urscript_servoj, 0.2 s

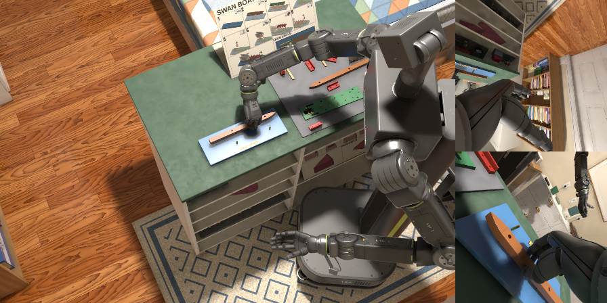R joints 33 34 -51 61 93 -69 -125, 470 -200 48, 24 15 -96, -53 85 0, 13, tips 13 26 104, 20 52 105, 5 52 105, -8 35 47, -18 35 43. L joints -50 24 8 123 -104 -8 -11, 342 345 218, 88 38 28, -45 52 72, 81, tips 13 10 103, 18 -89 104, 3 -90 105, -11 -90 102, -24 -88 86. Torso joints 914. Base. Camera 423 824 1866, 6 -44 -90, -100 -8 -3
servoj([0.5730, 0.5966, -0.8975, 1.0651, 1.6288, -1.2077, -2.1872]) # right
rq_move(213) # right
set_thumb([0.013, 0.026, 0.104]) # right
set_index([0.020, 0.052, 0.105]) # right
set_middle([0.005, 0.052, 0.105]) # right
set_ring([-0.008, 0.035, 0.047]) # right
set_little([-0.018, 0.035, 0.043]) # right
servoj([-0.8797, 0.4275, 0.1396, 2.1446, -1.8238, -0.1411, -0.1844]) # left
rq_move(0) # left
set_thumb([0.013, 0.010, 0.103]) # left
set_index([0.018, -0.089, 0.104]) # left
set_middle([0.003, -0.090, 0.105]) # left
set_ring([-0.011, -0.090, 0.102]) # left
set_little([-0.024, -0.088, 0.086]) # left
set_torso([0.914])
set_base([0.000, 0.000, 0.0000])

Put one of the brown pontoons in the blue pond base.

servoj([0.5715, 0.5802, -0.8969, 1.0291, 1.6281, -1.2022, -2.2142]) # right
rq_move(254) # right
set_thumb([0.014, 0.041, 0.099]) # right
set_index([0.019, 0.044, 0.103]) # right
set_middle([0.004, 0.044, 0.102]) # right
servoj([-0.8792, 0.4267, 0.1397, 2.1447, -1.8237, -0.1403, -0.1851]) # left
set_middle([0.003, -0.089, 0.105]) # left
set_base([0.000, 0.000, 0.0003])
